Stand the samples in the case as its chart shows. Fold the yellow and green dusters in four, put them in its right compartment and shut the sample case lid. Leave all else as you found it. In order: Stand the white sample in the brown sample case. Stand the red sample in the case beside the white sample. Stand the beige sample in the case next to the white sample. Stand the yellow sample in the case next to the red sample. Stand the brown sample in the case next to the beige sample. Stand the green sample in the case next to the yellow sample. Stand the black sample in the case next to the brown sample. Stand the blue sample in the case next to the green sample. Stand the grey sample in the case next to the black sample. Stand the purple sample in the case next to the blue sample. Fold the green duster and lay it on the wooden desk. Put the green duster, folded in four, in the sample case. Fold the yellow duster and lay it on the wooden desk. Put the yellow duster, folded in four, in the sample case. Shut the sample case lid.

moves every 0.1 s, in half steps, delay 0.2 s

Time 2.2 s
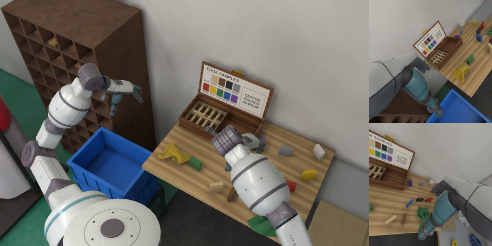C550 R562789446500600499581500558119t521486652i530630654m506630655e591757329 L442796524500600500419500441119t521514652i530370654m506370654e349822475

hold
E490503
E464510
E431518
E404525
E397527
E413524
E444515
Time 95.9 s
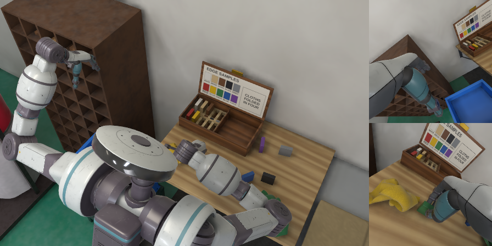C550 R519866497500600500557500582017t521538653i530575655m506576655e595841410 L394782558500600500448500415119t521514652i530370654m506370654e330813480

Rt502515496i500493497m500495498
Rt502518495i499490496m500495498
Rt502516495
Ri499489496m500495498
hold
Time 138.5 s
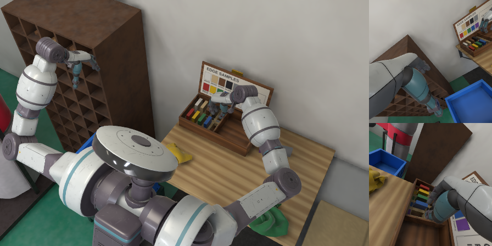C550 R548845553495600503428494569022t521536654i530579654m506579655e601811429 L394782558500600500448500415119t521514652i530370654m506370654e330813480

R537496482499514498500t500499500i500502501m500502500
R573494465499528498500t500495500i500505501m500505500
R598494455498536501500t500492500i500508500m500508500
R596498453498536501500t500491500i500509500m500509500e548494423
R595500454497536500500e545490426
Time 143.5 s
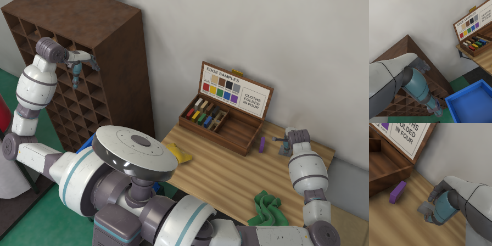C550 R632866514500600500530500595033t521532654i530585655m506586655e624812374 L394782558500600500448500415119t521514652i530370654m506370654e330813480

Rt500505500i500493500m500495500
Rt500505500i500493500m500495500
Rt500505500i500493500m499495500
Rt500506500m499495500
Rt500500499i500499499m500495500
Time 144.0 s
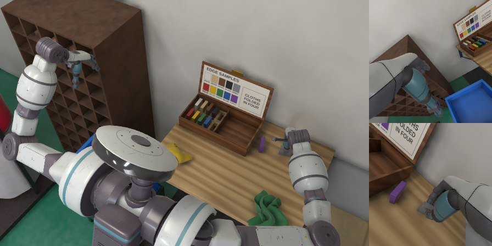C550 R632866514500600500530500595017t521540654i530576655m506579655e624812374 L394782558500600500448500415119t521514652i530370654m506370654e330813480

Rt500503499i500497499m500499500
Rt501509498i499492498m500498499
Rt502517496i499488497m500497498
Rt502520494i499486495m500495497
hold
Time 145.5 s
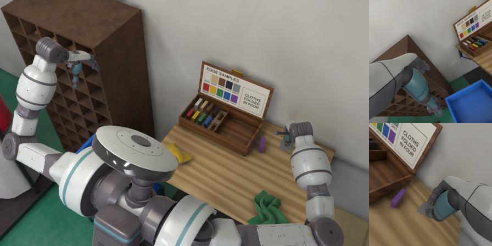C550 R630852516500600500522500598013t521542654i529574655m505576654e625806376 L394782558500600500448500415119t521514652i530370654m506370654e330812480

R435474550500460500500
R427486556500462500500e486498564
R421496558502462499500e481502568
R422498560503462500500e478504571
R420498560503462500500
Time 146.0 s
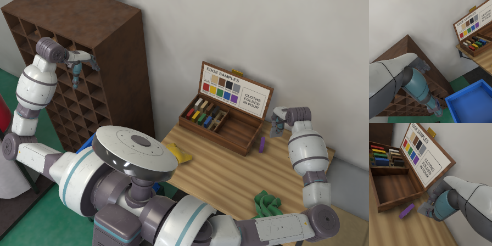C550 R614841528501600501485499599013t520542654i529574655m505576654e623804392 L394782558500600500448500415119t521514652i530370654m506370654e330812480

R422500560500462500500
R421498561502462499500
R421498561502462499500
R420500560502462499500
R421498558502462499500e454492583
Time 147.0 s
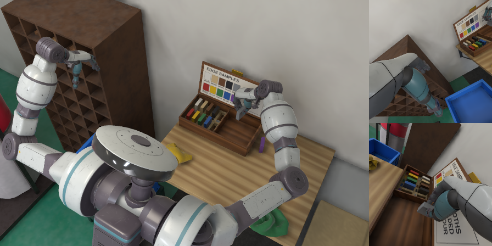C550 R574840558500600504426497567013t520542654i529574655m505576654e601803433 L394782558500600500448500415119t521514652i530370654m506370654e330812480

R426538555502486499500e438502563
R441558542
R462564529
R483560514500500500500
R495548504
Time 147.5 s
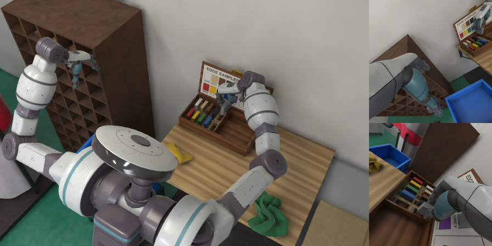C550 R558847570500600505416497554013t520542654i529574655m505576654e588804446 L394782558500600500448500415119t521514652i530370654m506370654e330812480

R503524500
R500510500
hold
hold
hold
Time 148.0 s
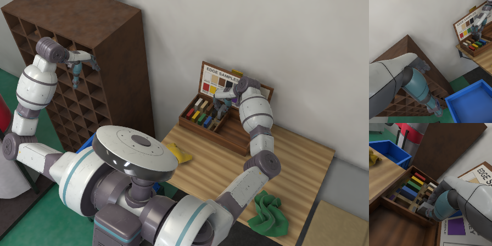C550 R556857572500600505416497554013t520542654i529574655m505576654e584808448 L394782558500600500448500415119t521514652i530370654m506370654e330812480

R502502499500502500500
R502504499498504501500
R502506499498504501500
R500506500498506501500
R500506500498504501500
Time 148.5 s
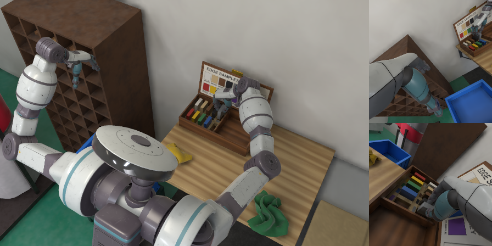C550 R556857572500600504417497555013t520542654i529574655m505576654e585808447 L394782558500600500448500415119t521514652i530370654m506370654e330813480

R500506500
R500504500
R500506500
R500508500
R500500500
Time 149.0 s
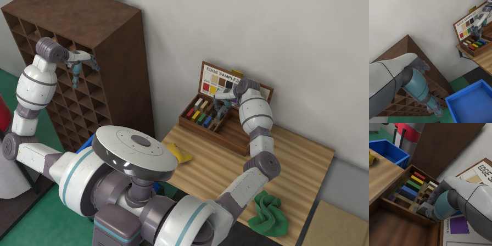C550 R556859572499600503418497557013t520542654i529574655m505576654e584809447 L394782558500600500448500415119t521514652i530370654m506370654e330813480

hold
hold
hold
hold
hold
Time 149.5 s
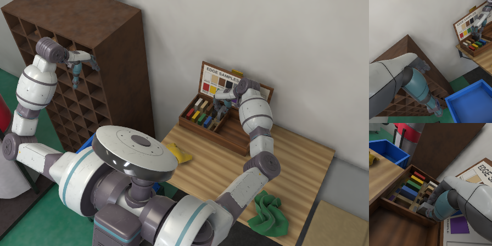C550 R556859572499600503418497557013t520541654i529573655m505576654e584809447 L394782558500600500448500415119t521514652i530370654m506370654e330813480

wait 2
R503500500
R504498499500502500500
hold
R503500500
hold
R500504500
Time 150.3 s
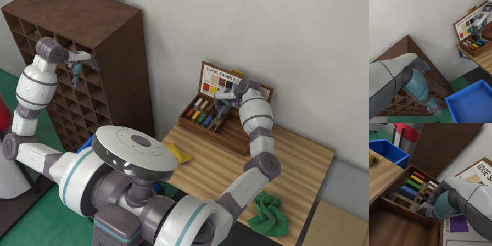C550 R556858572499600503419497558013t520541654i529573655m505576654e585809447 L394782558500600500448500415119t521514652i530370654m506370654e330813480

R500506500
R500510500
R500510500
R500508500
R500506500
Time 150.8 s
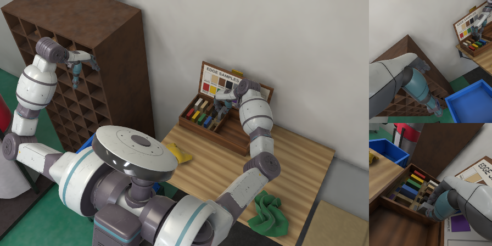C550 R556860572499600503419497558013t520541654i529573655m505576654e584810447 L394782558500600500448500415119t521514652i530370654m506370654e330813480

hold
hold
hold
Rt502513497i500491498m500497499
Rt501503500i500498500m500499500
Rt500499500i500500499m500501500
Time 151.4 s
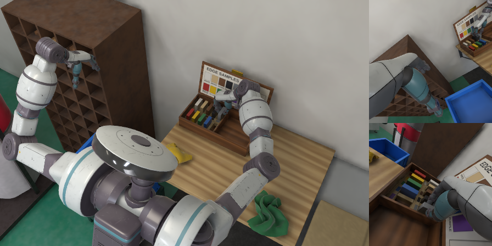C550 R556861572499600503419497558013t520541654i529573655m505576654e584810447 L394782558500600500448500415119t521514652i530370654m506370654e330813480

Ri500500499
Rt500499499i500500499m500501499
Rt500498500i500501500
Rt500495500i500503500m500504500
Rt500494500i500504500m500504500
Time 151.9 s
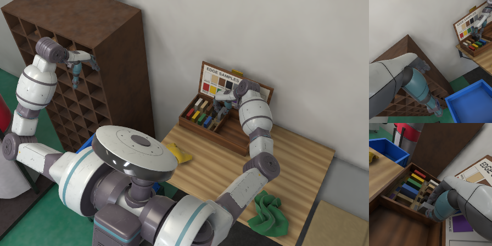C550 R556861572499600503419497558016t520540653i530576655m505578654e584810447 L394782558500600500448500415119t521514652i530370654m506370654e330813480

Rt500493500
Rt500493501i500501500m500501500
Rt500493501m500498500
Rt500493501m500497500
Rt500493501
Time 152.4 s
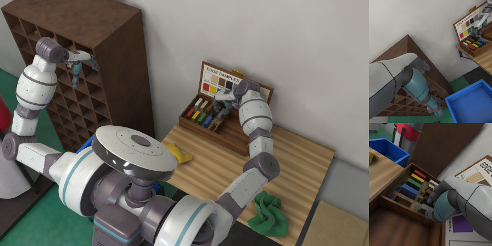C550 R556861572499600503419497558022t520538653i530580655m505581654e584810447 L394782558500600500448500415119t521514652i530370654m506370654e330813480

Rt500492502
hold
Rt500492502
hold
Rt500491502
R504490499
R503474497
R505458493500504500500
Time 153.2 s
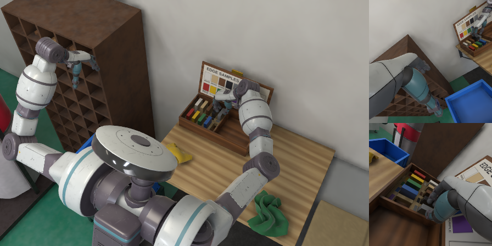C550 R556861572499600503419497558021t520537653i530579655m505579654e584810447 L394782558500600500448500415119t521514652i530370654m506370654e330813480

R503448485498510501500t501503499
R507450471497520500500t501506498
R511458457497530500500t501507498m501500500
R511476460498526501500e551500449
hold
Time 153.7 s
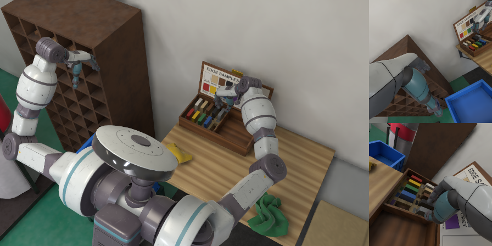C550 R558849567500600502427498568024t521535653i530579655m505579654e592808440 L394782558500600500448500415119t521514652i530370654m506370654e330813480

Rt500501500
hold
hold
hold
hold
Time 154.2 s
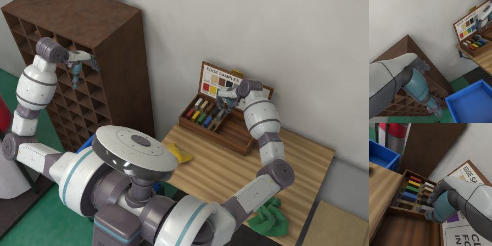C550 R558848564499600502431498572022t521536653i530579655m506579654e596808437 L394782558500600500448500415119t521514652i530370654m506370654e330813480

R503498497
hold
hold
hold
hold
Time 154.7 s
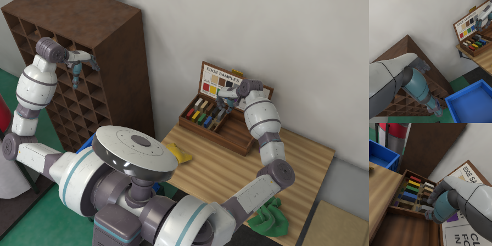C550 R559848564499600502431498572022t521537653i530579655m506579654e596808437 L394782558500600500448500415119t521514652i530370654m506370654e330812480

R508490478499516498500t500499500m500501500
R515478456497530500500t500496500i500504499m500505500
R522474442497538500500t500493500i500507499m500507500
R522478448498538501500i500506500
R518486459498538501500
R515492472498538501500
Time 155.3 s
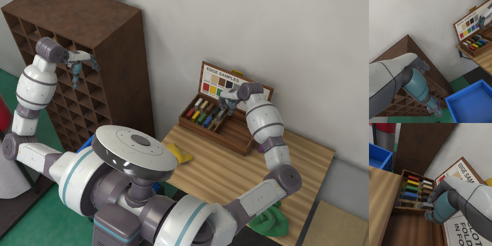C550 R561844557500600501444499583029t521533653i530582654m506583654e603808429 L394782558500600500448500415119t521514652i530370654m506370654e330813480

R515496474498538501500
R516496476500538500500e523494468
R519494473500538500500
R519494473500538500500
R518498472500538500500
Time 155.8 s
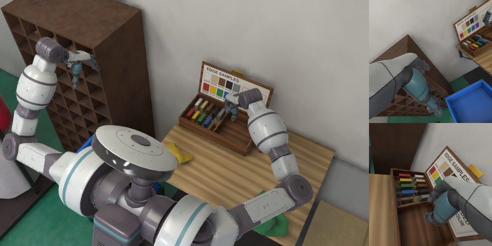C550 R565842549499600500474500597036t521530653i530586655m506586654e610808418 L394782558500600500448500415119t521514652i530370654m506370654e330813480

R518500475500538500500
R519498476499538498500
R519496476497538500500
R519496476499538498500
R521498475500538500500e507498489
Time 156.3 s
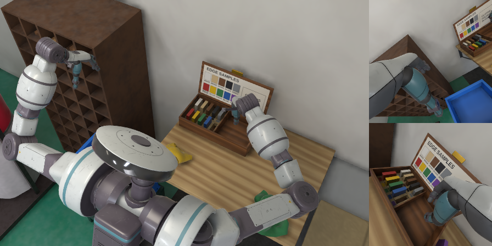C550 R571841542500600500511500599036t521530653i530586655m506586654e614808411 L394782558500600500448500415119t521514652i530370654m506370654e330813480

R520500478500538500500
R523500478500538500500
R520502480499538498500
R523502481499538498500
R523502481497538500500
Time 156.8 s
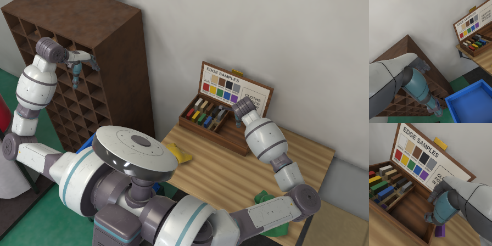C550 R576841536499600501544499590036t521530653i530586655m506586654e615809409 L394782558500600500448500415119t521514652i530370654m506370654e330813480

R523502481497538500500e497500505
R524502482499538498500e496498508
R527502482499538498500e495500509
R528504484499538498500e493504511
R530504486497538500500e492504512
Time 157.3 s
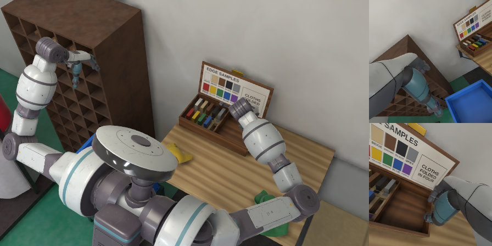C550 R583841531500600501571500570036t521530653i530586655m506586654e614810409 L394782558500600500448500415119t521514652i530370654m506370654e330813480

R531506487497538500500e490504513
R531506487500538500500e490504513
R531506487500540500500e492506515
R532506489499540498500e490506516
R532508489497538500500e489506517
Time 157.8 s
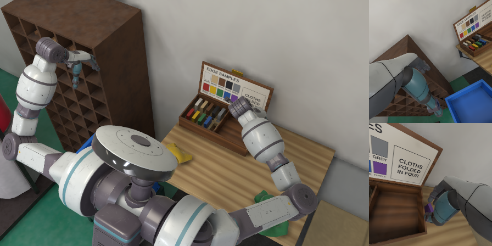C550 R590842528499600501589500546036t521530653i530586655m506586654e612811411 L394782558500600500448500415119t521514652i530370654m506370654e330812480

R532506491497538500500e489504517
R531510490497538500500e489506517
R529508491499538498500e491498518
R528510492499538498500e504464517
R526514494500538500500e514436517
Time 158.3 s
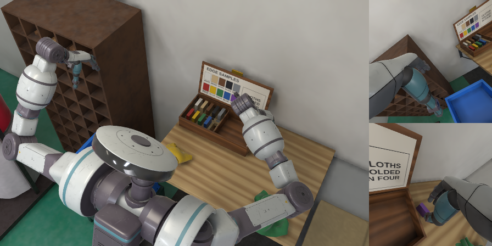C550 R598844525499600501599501513036t521530653i530586655m506586654e610813415 L394782558500600500448500415119t521514652i530370654m506370654e330813480

R525522492500536500500e513440512
R522532492500530500500e505464512
R513540494498524501500e502480512
R507538499498516501500e499484511
R503524500498508501500e499490508
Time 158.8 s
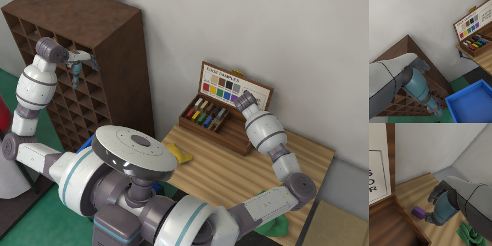C550 R605850522500600501598500480036t521530653i530586655m506586654e612802418 L394782558500600500448500415119t521514652i530370654m506370654e330813480

hold
R499500498
hold
hold
hold
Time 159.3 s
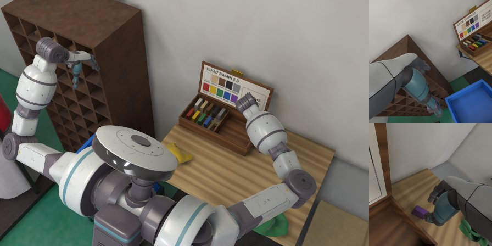C550 R605854522500600500597500474036t521530653i530586655m506586654e612801419 L394782558500600500448500415119t521514652i530370654m506370654e330813480

hold
R500502503
hold
hold
hold
R500506503e500494503
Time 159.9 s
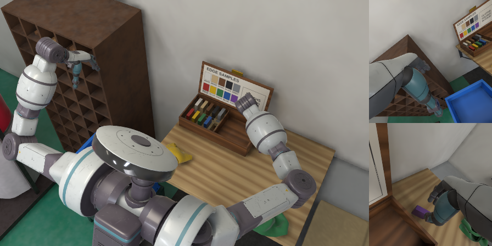C550 R605854523500600500597501474036t521530653i530586655m506586654e611801420 L394782558500600500448500415119t521514652i530370654m506370654e330813480

R500516506e500488506
R501526507500500497500e499486508
R502534509e498496507
R502538506500498500500e495508504
R502538506e494514502
R501530502
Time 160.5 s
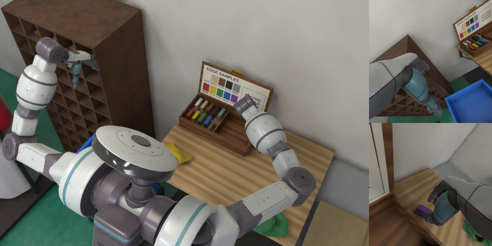C550 R605860524501600500597499474036t521530653i530586655m506586654e611800421 L394782558500600500448500415119t521514652i530370654m506370654e330813480

R500526500
R500512500
hold
hold
hold
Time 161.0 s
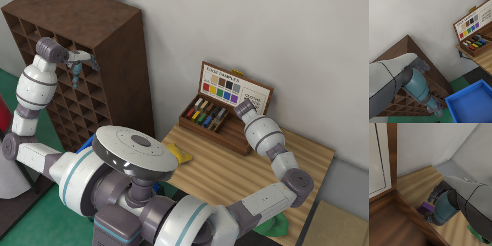C550 R606865525500600500597500475035t521530653i530586655m506586654e610802421 L394782558500600500448500415119t521514652i530370654m506370654e330813480

Rt501503500i500496500m500497500
Rt501505500i500494500m500496500
Ri500494500
Rt500503500i500494499m500496500
Rt500503500i500494499m500496500
Ri500495500m500496500
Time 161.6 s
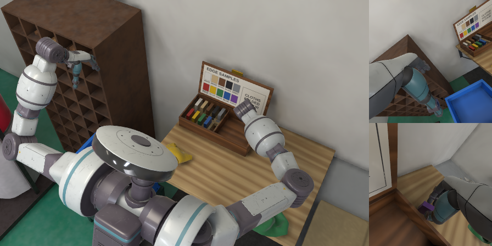C550 R605866525500600500597500475024t522535653i530579655m506582654e610802421 L394782558500600500448500415119t521514652i530370654m506370654e330813480

Rt500503500m500496500
Rt500503500i500497500m500496500
Rt500503500i500495500m500496500
Rt500499500i500499500m500496500
Rm500496500
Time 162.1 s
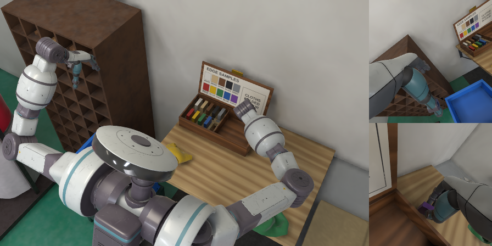C550 R605866525500600500597500475016t522538653i530575655m506576654e610802421 L394782558500600500448500415119t521514652i530370654m506370654e330813480

Rt500501500i500498499m500501500
Rt500509498i500494498m500500499
Rt501515496i500490497m500498498
Rt502518495i500488496m500495498
hold
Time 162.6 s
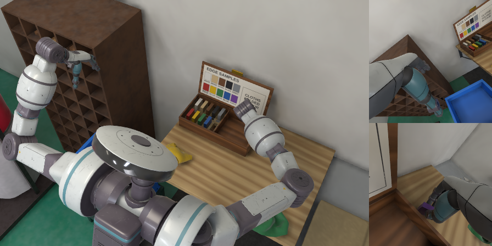C550 R605866525500600500597500475014t521539653i530573654m506575654e610802421 L394782558500600500448500415119t521514652i530370654m506370654e330813480

hold
Rm500495498
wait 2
R500484500
R500464500
R497438497500498500500e512460498
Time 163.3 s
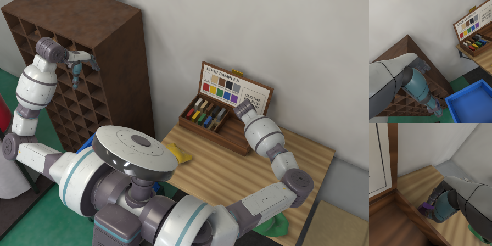C550 R605866525500600500597500475013t521540653i530572654m506574654e610802421 L394782558500600500448500415119t521514652i530370654m506370654e330813480

R492426494500492500500e520430496
R481410490500480500500e529400488
R470412486498470501500e529410478
R467432489498464501500e522442476
R469462497498462501500e515472477
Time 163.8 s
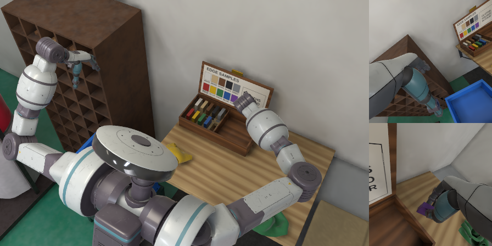C550 R602846523501600501599499487013t521540653i530572654m506574654e615785419 L394782558500600500448500415119t521514652i530370654m506370654e330813480

R473484505500460500500e513486478
R475488511500462500500e511488483
R472494510500462500500e510492484
R471494512501462502500e508492485
R471494512501460502500
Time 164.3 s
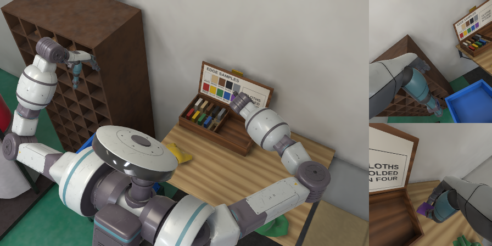C550 R596841524501600500599499517013t521540653i530572654m506574654e618780415 L394782558500600500448500415119t521514652i530370654m506370654e330813480

R471496512500462500500
R469498513500462500500e506510485
R470496514501462502500e506512485
R470498514501462502500e507508484
R471498512501462502500e507500486
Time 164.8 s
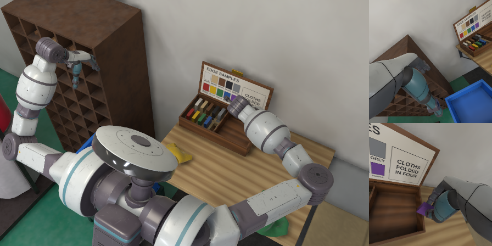C550 R587840527501600500585500552013t521540653i530572654m506574654e620780411 L394782558500600500448500415119t521514652i530370654m506370654e330812480

R469498513501460502500
R470498514501460502500
R470498514501462502500
R470498514501462502500
R470500514501462502500e503496495
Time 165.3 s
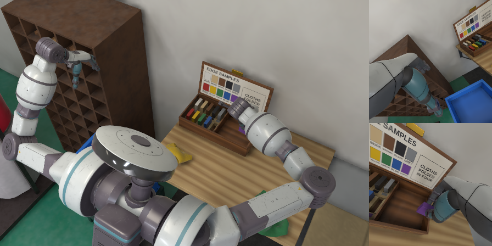C550 R580839530500600500565500576013t521540653i530572654m506574654e621780409 L394782558500600500448500415119t521514652i530370654m506370654e330813480

R472500516500462500500
R472498516500462500500
R473496518501460502500
R474500516501462502500
R474500516501462502500e498498501
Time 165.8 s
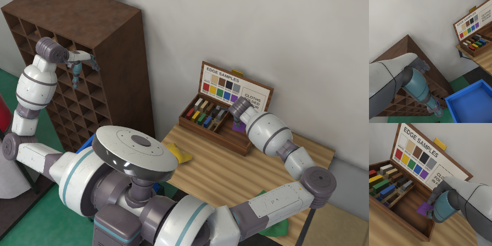C550 R572839535501600500533500594013t521540653i530572654m506574654e621780409 L394782558500600500448500415119t521514652i530370654m506370654e330813480

R473500518501462502500e497496505
R473498518501462502500e496496508
R474502516501462502500e496502511
R476500518501462502500t503515496e495502512
R477498519501462502500
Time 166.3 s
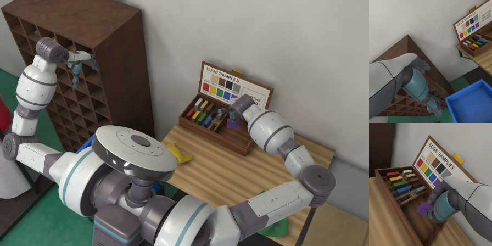C550 R565839539500600500500500600013t521540653i530572654m506574654e620779411 L394782558500600500448500415119t521514652i530370654m506370654e330813480

R474500519500462500500
R474502519500462500500
R474502519500462500500
R475500521501462502500
R474502519500460500500
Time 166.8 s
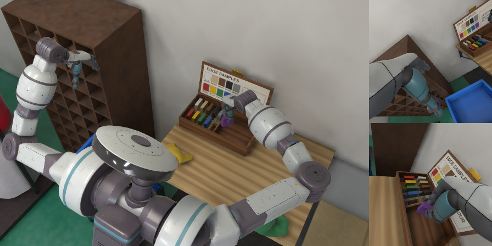C550 R559839544500600500467500595013t522540653i530572654m506574654e617781416 L394782558500600500448500415119t521514652i530370654m506370654e330812480

R474502519500462500500e480510532
R474502519500462500500e477510535
R476504518500462500500e476514536
R476508518500462500500e472520539
R470526520500462503500e466530544
